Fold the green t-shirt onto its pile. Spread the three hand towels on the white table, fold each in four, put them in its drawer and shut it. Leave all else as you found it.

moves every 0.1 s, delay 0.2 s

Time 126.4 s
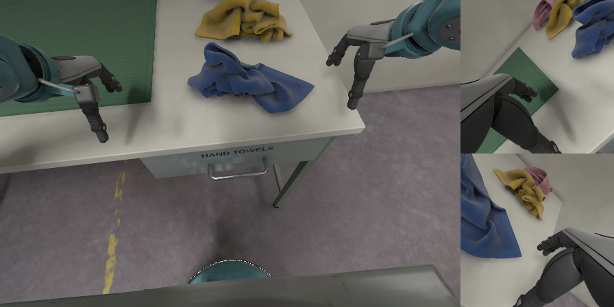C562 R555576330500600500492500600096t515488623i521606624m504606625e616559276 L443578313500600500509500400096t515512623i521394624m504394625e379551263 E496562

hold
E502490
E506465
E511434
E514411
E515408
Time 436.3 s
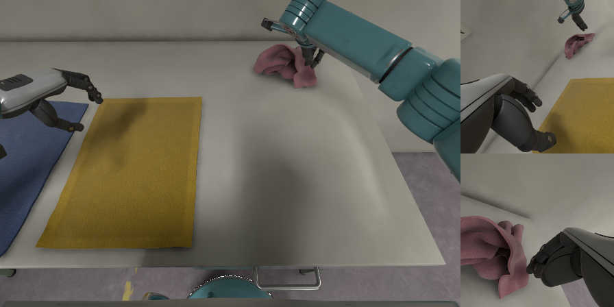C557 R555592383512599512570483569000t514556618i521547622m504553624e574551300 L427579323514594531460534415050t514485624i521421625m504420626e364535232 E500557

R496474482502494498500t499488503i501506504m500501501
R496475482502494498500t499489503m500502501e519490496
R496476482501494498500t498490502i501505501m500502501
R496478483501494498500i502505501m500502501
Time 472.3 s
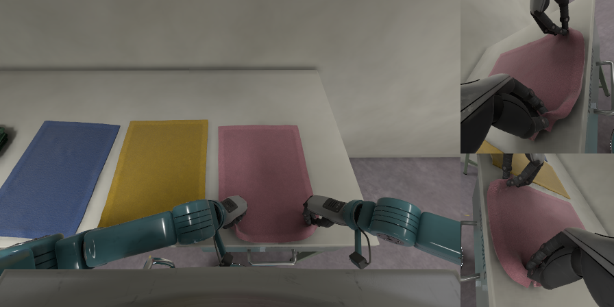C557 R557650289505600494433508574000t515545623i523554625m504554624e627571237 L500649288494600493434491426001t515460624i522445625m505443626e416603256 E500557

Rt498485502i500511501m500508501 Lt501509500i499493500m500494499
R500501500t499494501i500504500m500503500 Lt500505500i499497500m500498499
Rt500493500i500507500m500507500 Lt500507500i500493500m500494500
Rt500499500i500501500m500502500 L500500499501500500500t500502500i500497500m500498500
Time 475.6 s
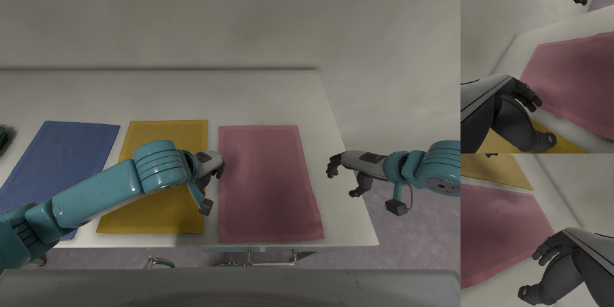C557 R571624306504600493450508586049t515515624i521579625m504579625e633554241 L486624305495600492450491414051t515486624i521421625m504420625e410595267 E500557

R486494529502506501500t500501500e487525519 L481494528503493499500t500499500
R484493532503506501500t500501500i500499500e485525523 L478493532503493499500i500501500m500501500
R483492534503507501500 L477492535503493499500m500501500e488488507
R482492536502507501500t500501500i500499500m500499500 L475493537503494499500t500496500i500503500m500501500
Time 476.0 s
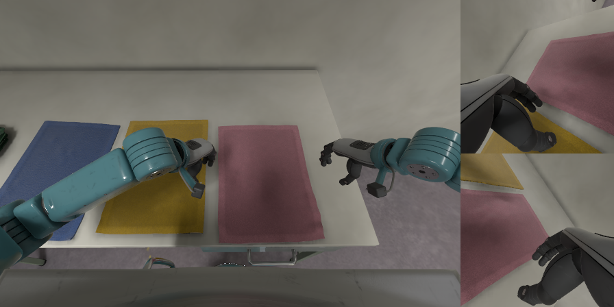C557 R567623314503600495456506590049t515515624i521579625m504578625e629563247 L481622313497600495456494410049t515485624i521421626m504421625e406593267 E500557

R482491538503506500500 L475492538503494499500t500499500i500501500m500501500
R481492537503506500500t500505500i500497500m500498500 L474493537502493499500t500496500i500503500m500501500
R482492536503507501500t500501500i500499500 L475492537503493499500t500501500i500501500
R483492535503507501500t500504500i500497500m500498500 L476492536503494499500t500500501m500501500
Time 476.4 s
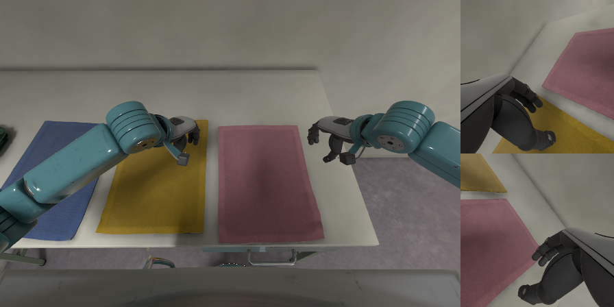C557 R559619331501600499466502594047t515516624i521578625m504578625e620573258 L470619330499600499466499406045t515483624i521423626m504422625e402588270 E500557

R484492533503507500500t500499500i500499500m500499500 L477493534503494499500t500501500m500500501
R485493530503506500500 L479494530503493499500m500501500
R487494527503506501500t500499500 L482494526503493499500t500499500
R490495521503507501500 L486495521503493499500
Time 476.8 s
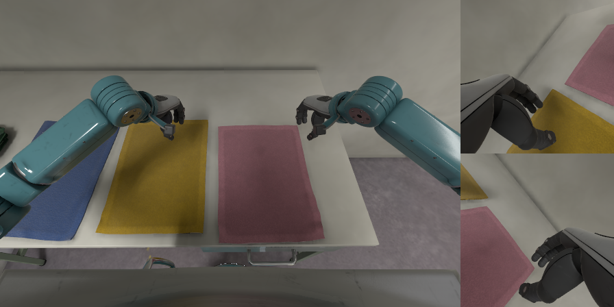C557 R552616344500600502475498597042t515519624i521575625m504576625e609579270 L461616344500600502475502403044t515483625i521425626m504423625e400585273 E500557

R492497516503506500500 L489497516503494500500m500501500
R495498509502504500500 L494498509502496500500
hold
hold
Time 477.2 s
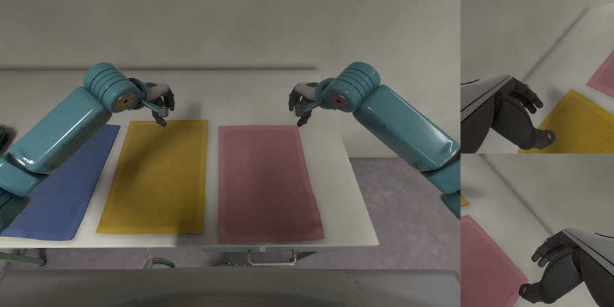C557 R547614355500600506485494599043t515518624i521575625m504576625e601581277 L453614355501600506485506401043t515482625i521425626m504424625e401583275 E500557

hold
hold
B497491500
B492477500
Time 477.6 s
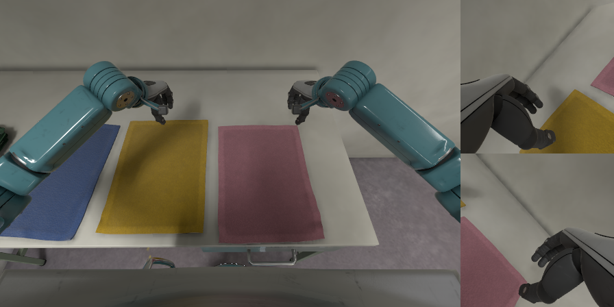C557 R546614356500600506486494599043t515518624i521575625m504576625e600581277 L453613356501600507487507401043t515482625i521425626m504425625e401583275 E500557

B487463500
B485455499
B485454499
B487461500
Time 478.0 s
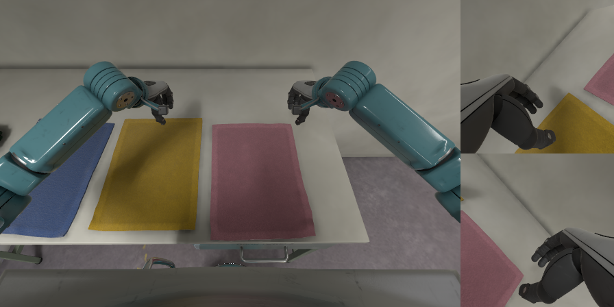C557 R547614356500600506486494599043t515518624i521575625m504576625e601581277 L453613356502600507487507401043t515482625i521425626m504425625e401583275 E500557

B491474500
hold
hold
hold
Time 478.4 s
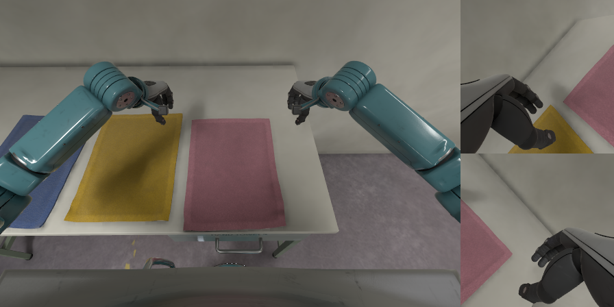C557 R546614356499600506486494599043t515518624i521575625m504576625e600581277 L452613356501600507487507401043t515482625i521425626m504425625e401583275 E500557

hold
hold
hold
hold
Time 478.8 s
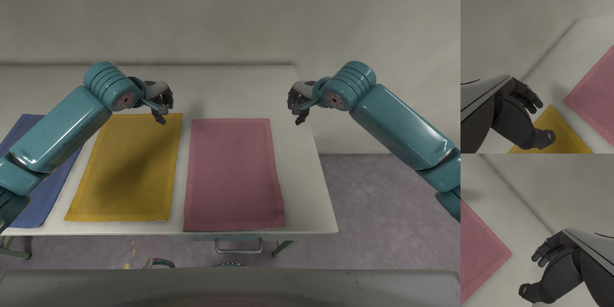C557 R547614356500600506486494599043t515518624i521575625m504576625e600581277 L453613356501600507487507401043t515482625i521425626m504425625e401583275 E500557

hold
hold
R500501500 L500501500
R500507500e495513498 L500507500e505512498
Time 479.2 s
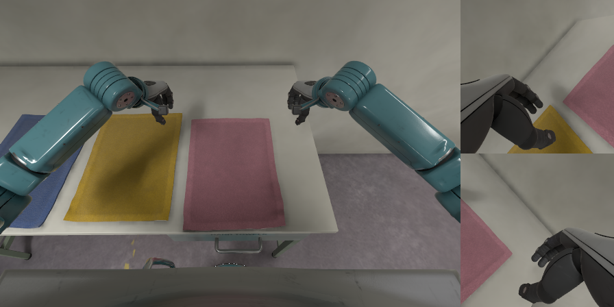C557 R547614356500600506486494599043t515518624i521575625m504576625e600581277 L453613356501600507487507401043t515482625i521425626m504425625e401583275 E500557

R500516500e491528497 L500516500e509527497
R500523500e489537497 L500523500e510535497
R500524501e490537497 L499524501e509535498
R500522500e490535498 L500522500e509533498
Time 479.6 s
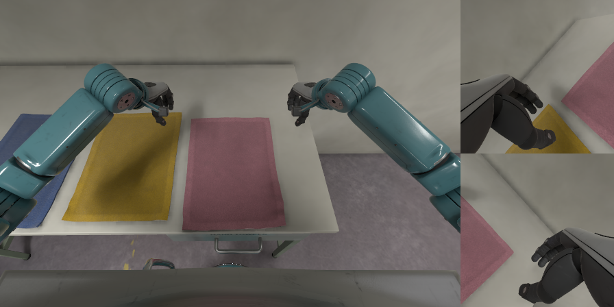C557 R547614356500600506486494599043t515518624i521575625m504576625e598584276 L453614355502600507487507401043t515482625i521425626m504425625e403586274 E500557

R500515500e491530499 L500515500e509529500
Re492520499 Le508519500
R500500500
hold
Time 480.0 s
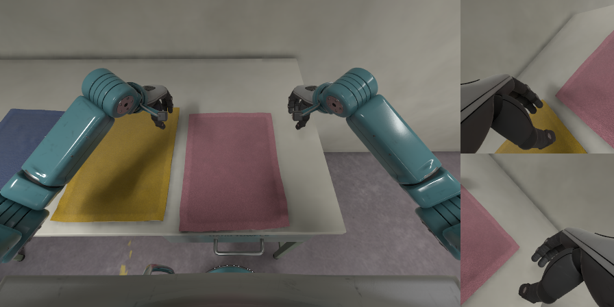C557 R547614353500600506486494599043t515518624i521575625m504576625e594589272 L453614352502600507487507401043t515482625i521425626m504425625e406591270 E500557

L500501499
hold
R499502501 L501501501
R495506508499501500500 L505505507499498500500
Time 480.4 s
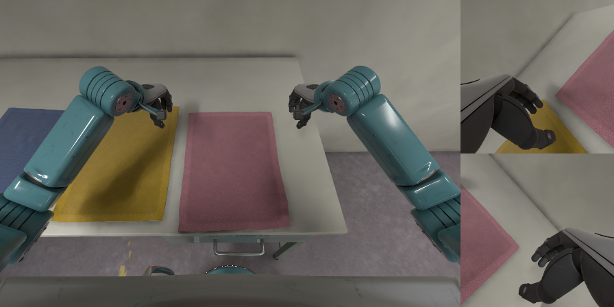C557 R547613352500600506486494599043t515518624i521575625m504576625e593590271 L453613352501600507487507401043t515482625i521425626m504425625e407592270 E500557

R489511516499503500500t500501500i500499500 L510511515498497500500t500499500i500501500
R484516524498504500500i500499500m500499500 L515517523498496500500
R481519529498504500500i499500500 L518520528498496501500
R480521531498504500500i500501500 L520521529498496501500
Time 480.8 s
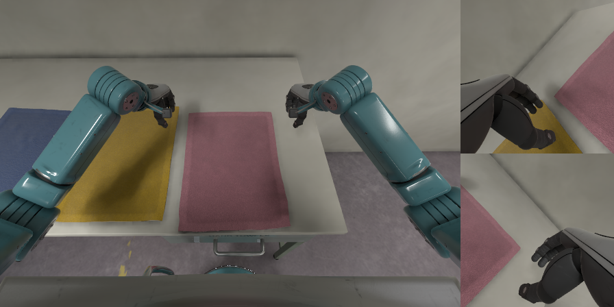C557 R544616356500600505488495599042t515518624i521575625m504576625e590591274 L455615355501600505489505401042t515482625i521425626m504425625e411592272 E500557

R480522531499504500500i500501500 L520522529499496500500m500501500
R481522528499504500500i501500500 L518522527499496500500
R484521524499504500500i500499500 L515521523499496500500
R489518517499503500500 L511519516499496500500
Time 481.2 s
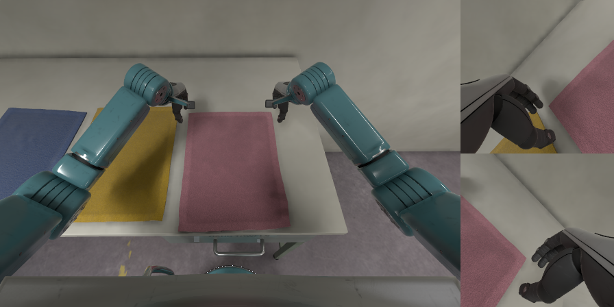C557 R536624368500600502494498600041t515519624i521575625m504575625e576589282 L462624367500600502495502400041t515481625i521425626m504425625e423590280 E500557

R494516510500503500500 L507517509499497500500
R497515505 L503515505
R498515503 L502515503
R499515502500500500500 L501514503
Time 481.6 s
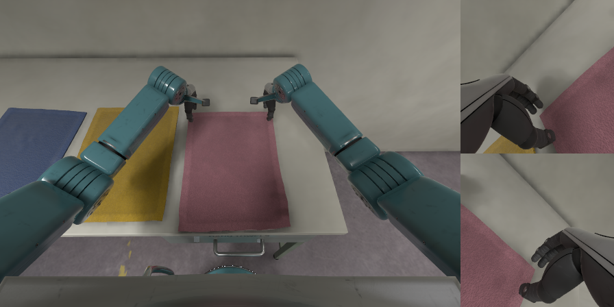C557 R531632375500600500499500600041t515519624i521574625m504575625e566586287 L467632374500600499500499400041t515481625i521425626m504426625e433587285 E500557

R499513502 L502513502
R499510501 L501510501
R499508501 L501508501
L500505500
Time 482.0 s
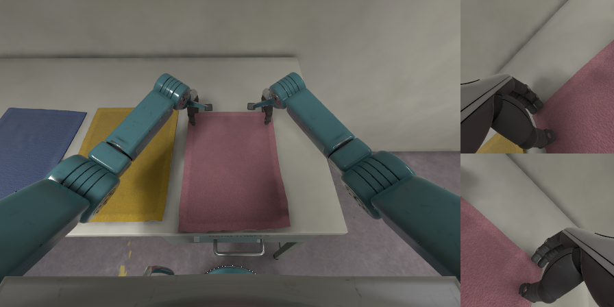C557 R530638377500600500500500600041t515519624i521574625m504575625e564586287 L468638375500600500500500400041t515481625i521425626m504426625e435587286 E500557

R500504500t500501500i500501500 L500504500
hold
Lm500499500
Rt500503500i500499500m500498500 Lt500497500i500502500m500501500
